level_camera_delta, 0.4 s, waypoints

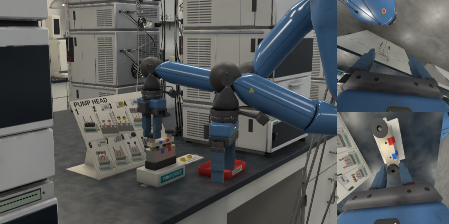R -56 334 1446, 0 100 0, 72 0 -69, 36. L 130 324 1009, 0 100 0, -36 0 -93, 94. Base. Camera 506, 0 18 98, 100 0 0

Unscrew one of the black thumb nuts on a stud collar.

R500500500500610500500 L500500500 B500500500
